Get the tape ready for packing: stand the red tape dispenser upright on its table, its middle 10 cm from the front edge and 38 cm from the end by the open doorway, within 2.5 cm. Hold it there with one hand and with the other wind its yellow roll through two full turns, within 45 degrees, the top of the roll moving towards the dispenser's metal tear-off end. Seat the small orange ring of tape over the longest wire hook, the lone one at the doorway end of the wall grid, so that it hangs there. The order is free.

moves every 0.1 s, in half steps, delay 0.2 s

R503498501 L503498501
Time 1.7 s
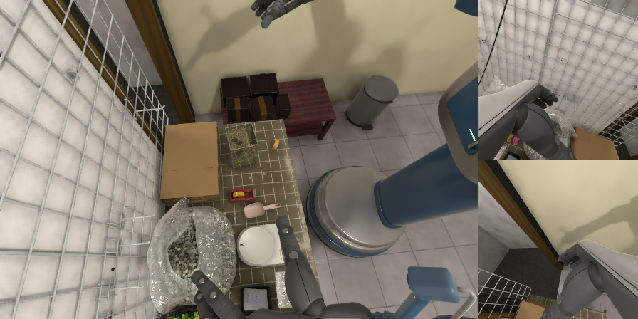C567 R514610417427562470489532594136t521485675i530648677m506649678r482650673l460647646e618601494 L499601250463564567584492554136t521515675i530352677m506351678r482350673l460353646e614638176

hold
Ri501500500m501500500r500485502l500497502
Ri503500500m502500500r501441491l502469509
Rm503500500r502416458l509424494
Ri503501500r503427424l511413455
Rr501465432l506443432
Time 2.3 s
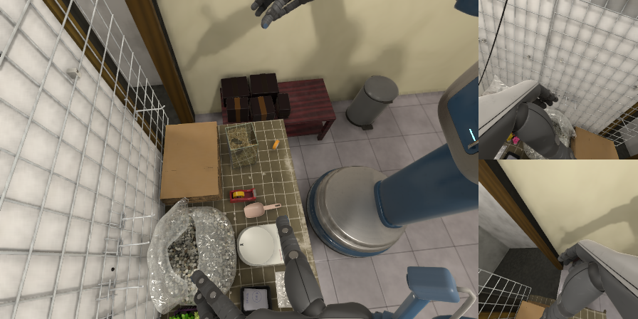C567 R514610417427562470489532594136t521485675i532648677m507649678r483610671l461628653e618601494 L499601250463564567584492554136t521515675i530352677m506351678r482350673l460353646e614638176

Rr501493463l502483450
Rl501500480
Ri500499500r501501497l501501493
R504502499502498499500t500504501i500496501m500496500l501501495
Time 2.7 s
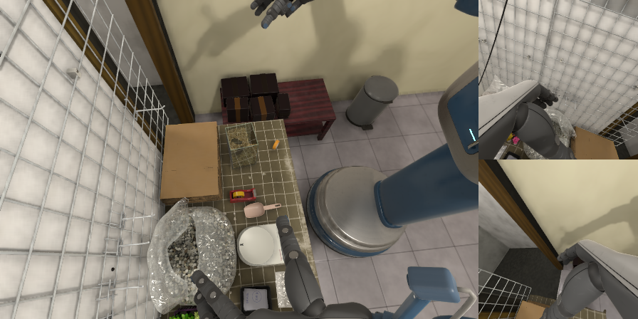C567 R514610417427562470489532594136t521484675i534648677m509649678r485557595l469554590e618601494 L499601250463564567584492554136t521515675i530352677m506351678r482350673l460353646e614638176

R505506496504496500500t500505501i500495500m500495500
R508514493509490501500t500504501i500499499m500495500
R509522490513486500500t500505500m500495500
R512532487517480500500t500504500m500495500
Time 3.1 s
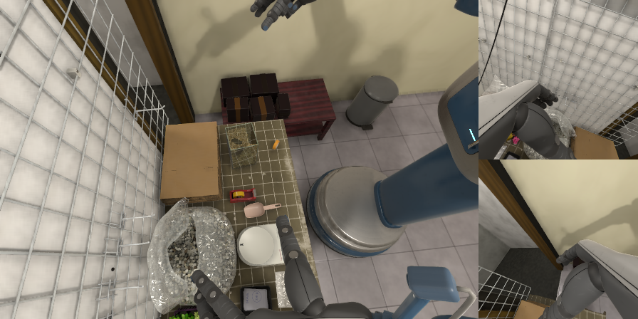C567 R514612416429563470485529595131t522489676i533637680m509645678r486557593l470555585e619602494 L498601250463564567584492554136t521515675i530352677m506351678r482350673l460353646e614638176

R515540482522476500500
R516544481523474500500
R517544477523472500500t500503501i501509498l500500499
R517546477523472500500t500508501i500507498m500497500r500500498l500500497
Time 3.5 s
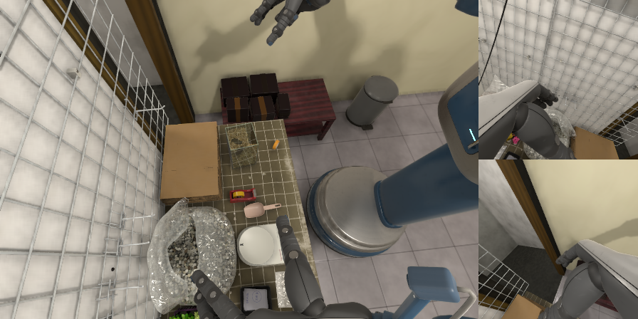C567 R517621412434568468469514594124t522493676i533636681m509640678r486557593l470555585e622604496 L499601250463564567584492554136t521515675i530352677m506351678r482350673l460353646e614638176

R517546477525474499500t499500500m501500500r500500501l500500499e508504504
R516546479525474499500t500498500i500502499r500500501l501500500
R516544479523472498500m500501500
R517544477523472498500t500498500
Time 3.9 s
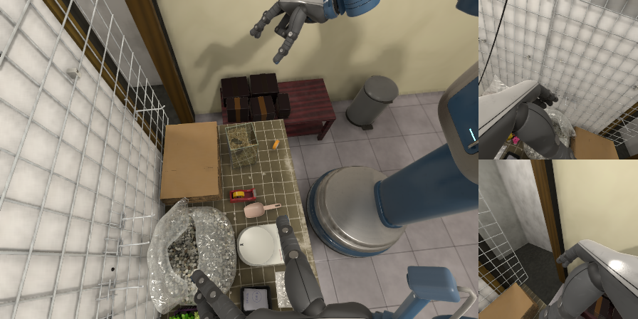C567 R520630407440574469452498588121t521497677i533639680m509639678r486557593l469555584e624605497 L499601250463564567584492554136t521515675i530352677m506351678r482350673l460353646e614637176

R517544477523472500500i501505498
R515546477523472500500i501506498
R515546477523474500500t500504501i501509498m500498500r500500499
R517546477523474500500t500511502i500505499m500494500r500500496l500501497
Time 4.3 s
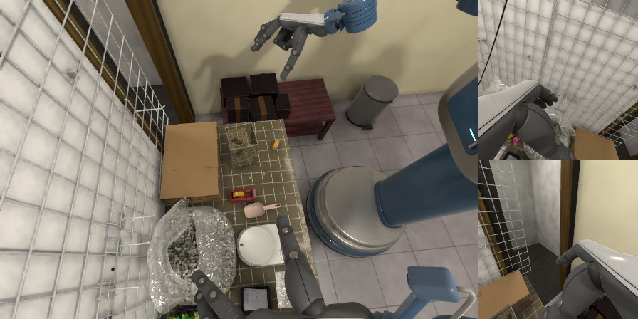C567 R523641402448580471435484574123t521493677i533636681m509639678r486557594l470555584e627607498 L499601250463564567584492554136t521515675i530352677m506351678r482350673l460353646e614637176

R517546477523472500500t500519502i499500500m500490500l501500496e502504499
R517546477523472500500t500518501i500495501r500500496l501501496
R515544477523472500500t500511500m500496500r500500496l501501496
R517546477523472498500t500483498i501504497m500509500r500500503l500500503
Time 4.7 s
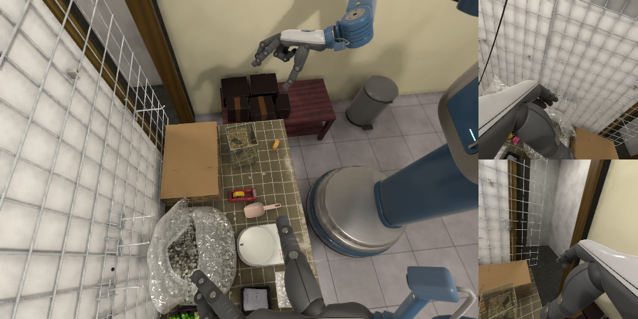C567 R526652397453585477421471554106t521507679i533638680m509632678r486557590l470556581e628609498 L499601250463564567584492554136t521515675i530352677m506351678r482350673l460353646e614638176

R517546477523474498500r500500503l500500504
R517546477523474500500r500501504
R516546475523472500500r500500502l500500502
R516546475523472500500r500500502e489504493
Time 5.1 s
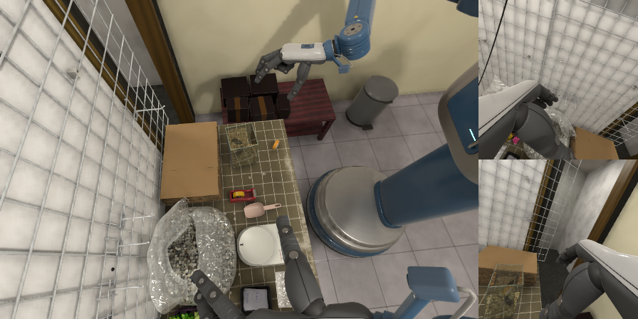C567 R530662392458590484412464531121t521496678i534638679m509638678r486557592l470556583e627612497 L499601250463564567584492554136t521515675i530352677m506351678r482350673l460353646e614638176

R515546477523474500500
R517546477525474499500
R519548476525472497500
R516546475523472498500
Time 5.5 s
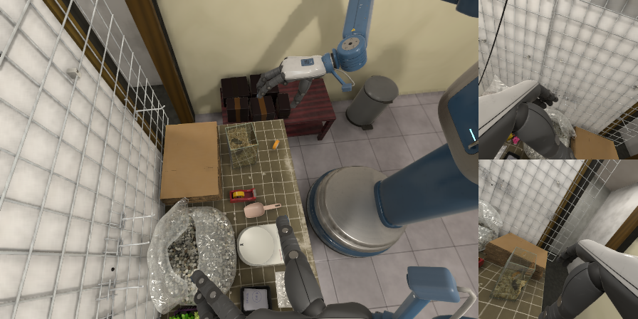C567 R533673387461592494408461505125t521493677i534640678m509639678r486557594l469556584e625613496 L499601250463564567584492554136t521515675i530352677m506351678r482350673l460353646e614637176

R516546475523472498500
R517546477523472500500e480506486
R519546476523472500500e477504485
R518548474523474498500e475508484
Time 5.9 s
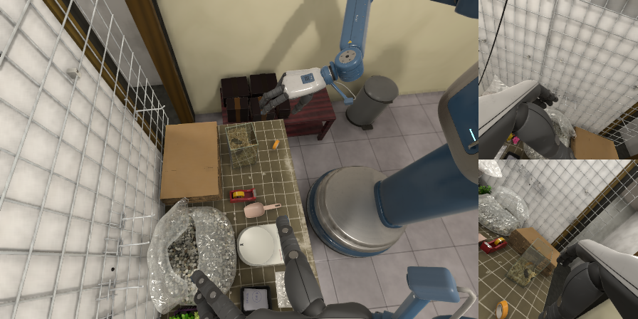C567 R537685382462592505410464474125t521493677i534640678m509639678r486557594l469556584e621616493 L499601250463564567584492554136t521515675i530352677m506351678r482350673l460353646e614638176

R517548477523474498500e474508482
R516548475523472498500
R517546477523472500500
R519546476523472500500 L504496500
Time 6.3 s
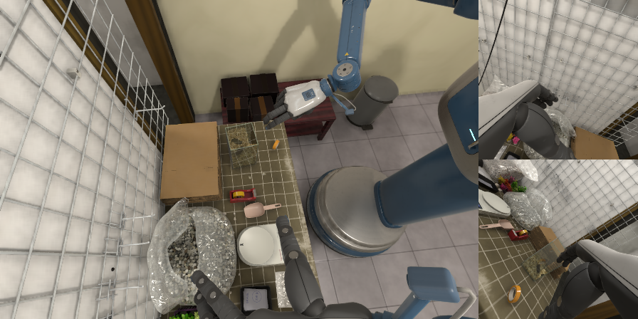C567 R540695377461591513416471453125t522493677i534640678m509639678r486557594l469556584e617618490 L499601250463564567584492554136t521515675i530352677m506351678r482350673l460353646e614638176

R519548476525474497500
R518548474525474497500e459502470
R517548477523472498500e461498470
R518544478521474499500
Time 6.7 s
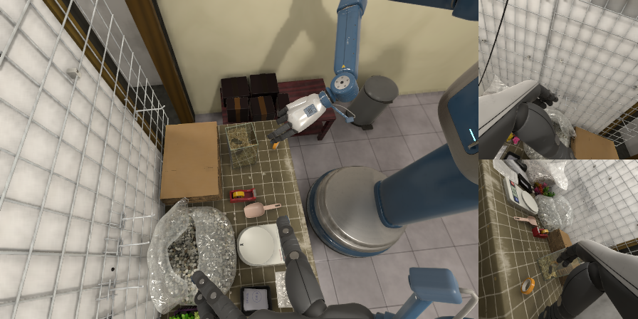C567 R543706372458588522428483432125t522493677i534640678m509639678r486557594l469556584e611620485 L499601250463564567584492554136t521515675i530352677m506351678r482350673l460353646e614637176

R516540481521476499500
R513532484516480498500
R510524488512486498500
R508516493506492500500
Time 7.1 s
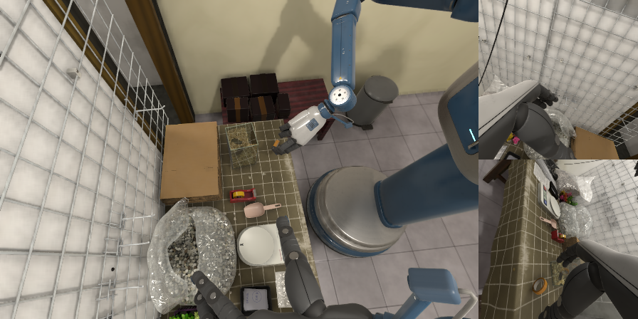C567 R546716367454584528443496418125t522493677i534640678m509639678r486557594l469556584e603621479 L499601250463564567584492554136t521515675i530352677m506351678r482350673l460353646e614637176

hold
hold
R503498501
hold
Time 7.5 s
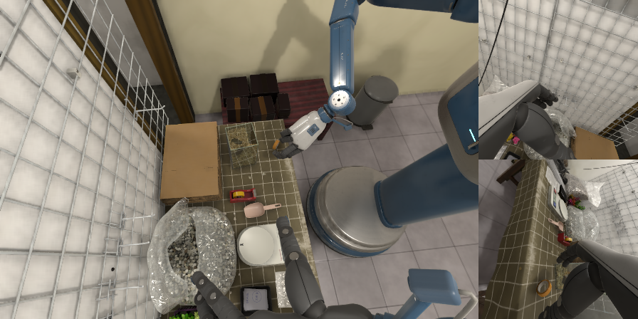C567 R547719366452583530447500415125t522493677i534640678m509639678r486557594l469556584e601622476 L499601250463564567584492554136t521515675i530352677m506351678r482350673l460353646e614637176

hold
R503496501
hold
R503498503
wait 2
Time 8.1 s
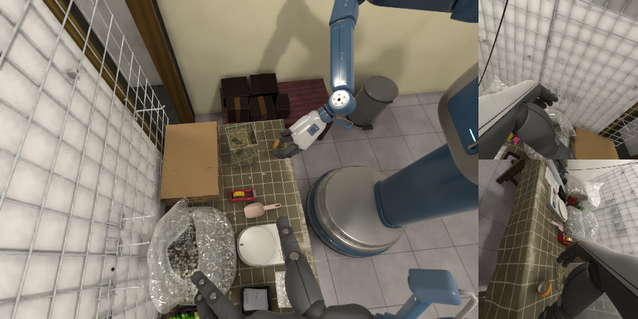C567 R547718366452583529447500415125t522493677i534640678m509639678r486557594l469556584e601622476 L499601250463564567584492554136t521515675i530352677m506351678r482350673l460353646e614637176

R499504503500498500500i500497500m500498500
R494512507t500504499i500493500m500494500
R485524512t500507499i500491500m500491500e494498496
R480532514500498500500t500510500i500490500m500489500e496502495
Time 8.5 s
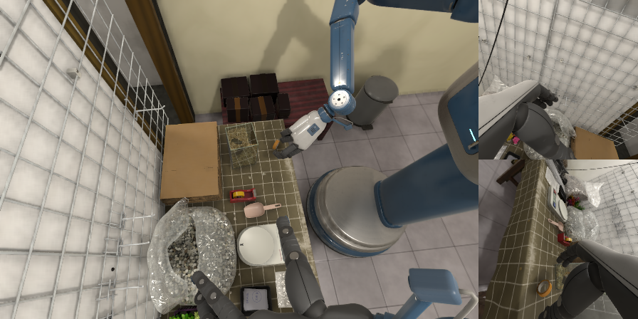C567 R547719366452583529448500415124t522493677i534639678m509639678r486557594l469556584e601622476 L499601250463564567584492554136t521515675i530352677m506351678r482350673l460353646e614637176

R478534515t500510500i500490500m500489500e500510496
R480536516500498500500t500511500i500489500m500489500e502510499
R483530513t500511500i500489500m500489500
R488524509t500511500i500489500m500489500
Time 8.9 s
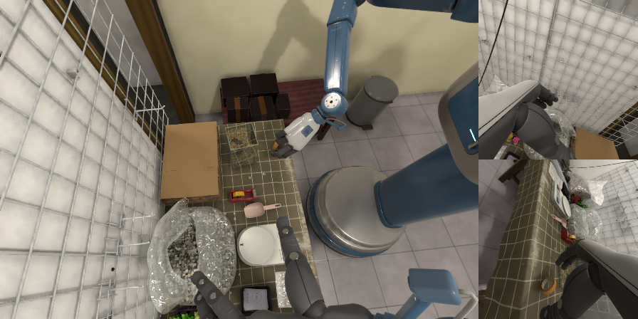C567 R542726368452583529448501414102t522503677i534627678m509627678r486557594l469556584e601623476 L499601250463564567584492554136t521515675i530352677m506351678r482350673l460353646e614637176

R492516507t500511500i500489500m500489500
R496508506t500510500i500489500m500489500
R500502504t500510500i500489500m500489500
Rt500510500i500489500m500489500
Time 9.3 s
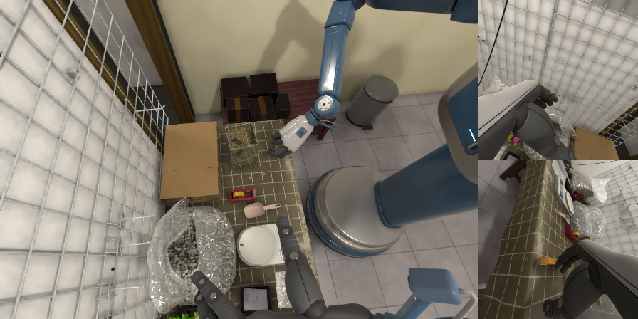C567 R539732370452583529449501414075t522517677i534613678m509613678r486557594l469556584e601625475 L499601250463564567584492554136t521515675i530352677m506351678r482350673l460353646e614637176

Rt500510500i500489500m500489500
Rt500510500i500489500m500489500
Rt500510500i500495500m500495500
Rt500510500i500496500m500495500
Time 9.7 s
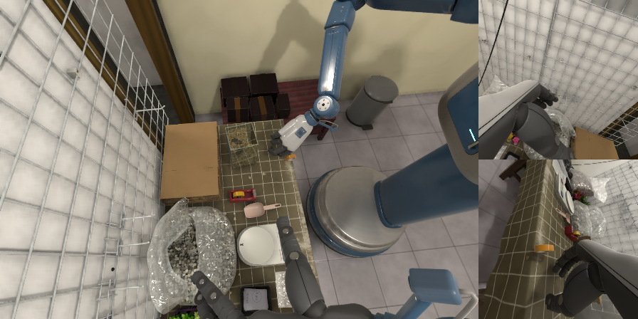C567 R539732371452583529449500414049t522529677i534599678m509599678r486557594l469556584e602625475 L499601250463564567584492554136t521515675i530352677m506351678r482350673l460353646e614637176

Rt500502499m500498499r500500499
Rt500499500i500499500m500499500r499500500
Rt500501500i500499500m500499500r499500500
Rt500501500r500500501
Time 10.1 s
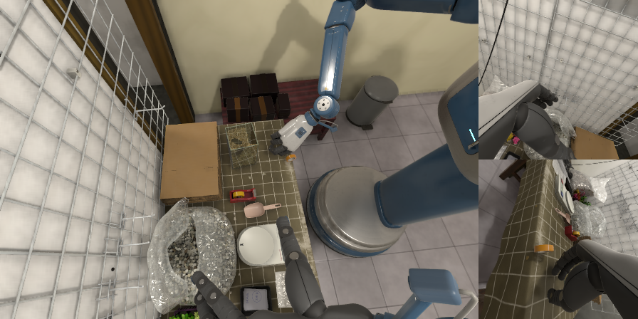C567 R539732371452583529449500414033t522538676i534592678m509592678r486557593l469556584e602626475 L499601250463564567584492554136t521515675i530352677m506351678r482350673l460353646e614637176

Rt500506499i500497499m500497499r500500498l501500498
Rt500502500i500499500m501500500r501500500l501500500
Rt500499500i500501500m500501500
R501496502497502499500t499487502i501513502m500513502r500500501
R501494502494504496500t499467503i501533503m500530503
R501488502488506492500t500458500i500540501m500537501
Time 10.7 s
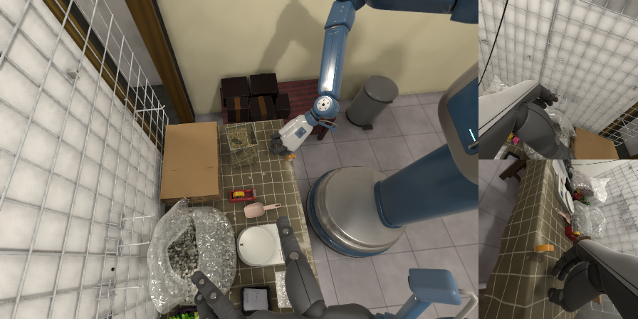C567 R539732371452583529449500414029t522541676i534591678m509591678r486557593l470556584e602626475 L499601250463564567584492554136t521515675i530352677m506351678r482350673l460353646e614637176

R501484502485510489500t500465498i499536498m500536498
R501480502479514484500m500522497
R501480502476516481500t500492499
R500478504476516481500e508478516
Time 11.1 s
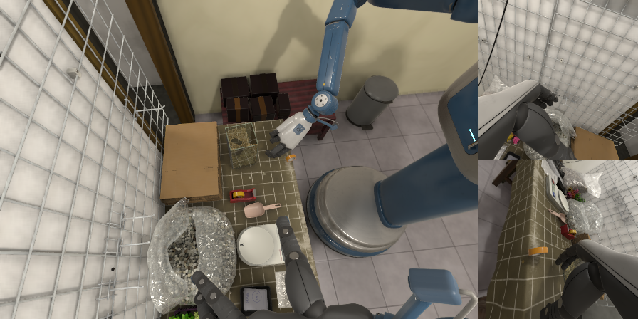C567 R539729370462590522442496419120t521496677i534638678m509636678r486557594l470556584e604623478 L499601250463564567584492554136t521515675i530352677m506351678r482350673l460353646e614637176

R500478506476516481500m500501500e508476516
R500478504473516480500
R500478504473516480500
R501478504476516481500
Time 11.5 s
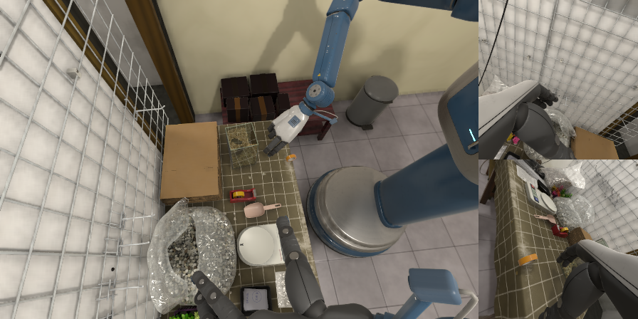C567 R540726370476597510433491426125t521493677i534640678m509639678r486557594l470556584e606620481 L499601250463564567584492554136t521515675i530352677m506351678r482350673l460353646e614638176

R501480504476516481500
R501482504473516480500
R503482503473516480500
R505484502476518481500
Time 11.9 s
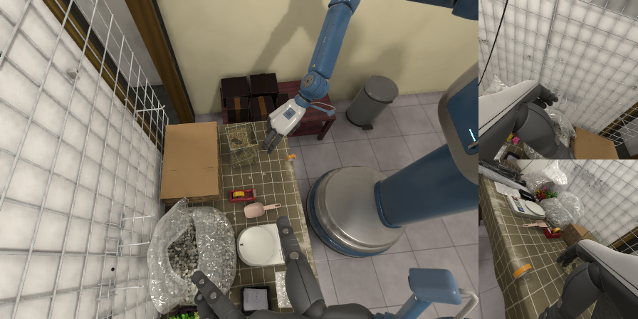C567 R540722370491599494423489437125t521493677i534640678m509639678r486557594l470556584e609617485 L499601250463564567584492554136t521515675i530352677m506351678r482350673l460353646e614638176

R510488498476518481500
R515494494474516482500
R519498493474516482500
R521500494475516479500
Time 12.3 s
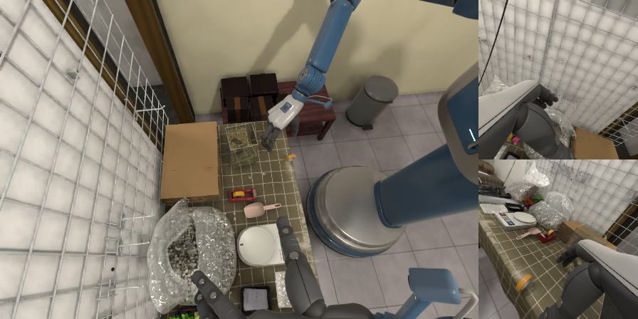C567 R542719368504597475414491450125t521493677i534640678m509639678r486557594l470556584e613616488 L499601250463564567584492554136t521515675i530352677m506351678r482350673l460353646e614638176

R521500492476516481500e508504504
R521502492477514483500e510508503
R521502492479514484500e510510503
R515500494484512487500e507510502 L503498501
